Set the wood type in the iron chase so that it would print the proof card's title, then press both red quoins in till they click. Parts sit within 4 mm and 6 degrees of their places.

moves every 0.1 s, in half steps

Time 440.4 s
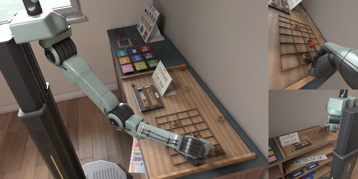C536 R551730417500600500559500581013t520534648i521579650m508552589r487548579e470676441

hold
Rt500503500i501495500
Rt500503500
Ri500498500
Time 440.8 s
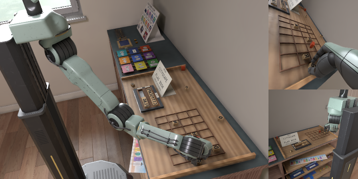C536 R551730417500600500559500581006t520538649i521574650m508552589r487548579e470676441

Rt500502499i500498499
Rt500506498i501493498m500500497r500501498
Rt501510497i502489497m500500496r500500496
hold
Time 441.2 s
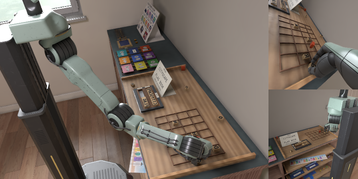C536 R551730417500600500559500581005t520538648i522573650m508552586r487548577e470676441

Rm500500496r500500496
Rt501510497m500500496r500500497
Rm500500496r500500497
Rm500500496r500501497
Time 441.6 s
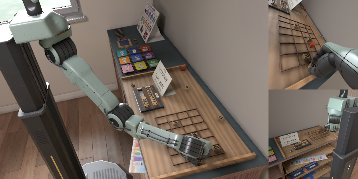C536 R551730417500600500559500581005t520539648i522573650m508553582r487548573e470676441

hold
R500498500i501490497m500500496r500501497
R500492500
R495480505500504500500m500501497r500501497
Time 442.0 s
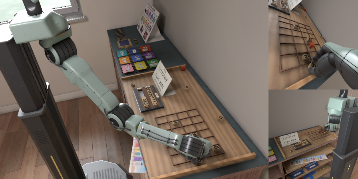C536 R551729417500600500559500581005t520539648i521573650m508553577r486549570e470676441

R489462516500512500500
R481458529500520500500
R475468538500526500500t501510498m500501499r500502499
R472478544500530500500
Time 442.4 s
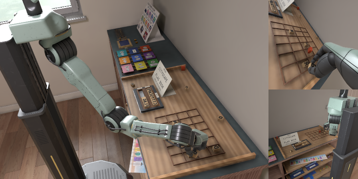C536 R547721424500600499572500570006t520539648i521573650m508554576r486551567e464685447

R472482544502530500500
R468484547502534500500
R465488555500538502500
R462490561500542502500
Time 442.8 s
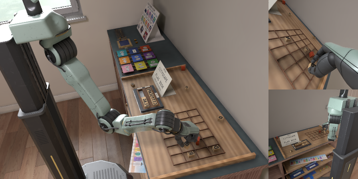C536 R540718435500600499588500547006t520539648i521573650m508554576r486552567e453696458

R459492564502546500500
R454496569502548500500
R451498575500552500500
R448500583500558500500
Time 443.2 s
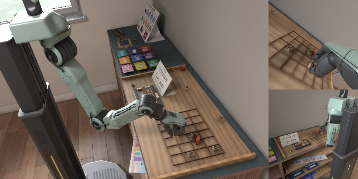C536 R529717451500600500600500510006t520539648i521573650m508554576r486552567e438706473

R445504586502560502500
R446506580502556502500
R451508575500554500500
R456512568500550500500
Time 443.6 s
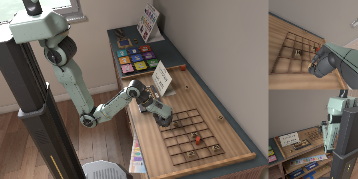C536 R518718468501600500594499467006t520539648i521573650m508554576r486552567e421711486

R457514564502546502500
R459518564502546502500
R459524564500546500500
R459530562500544500500
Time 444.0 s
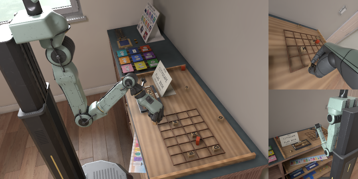C536 R508722482501600499577499436006t520539648i521573650m508554576r486552567e411712490

R465534551502536502500
R478538535502524502500
R489532518502514502500
R497518506
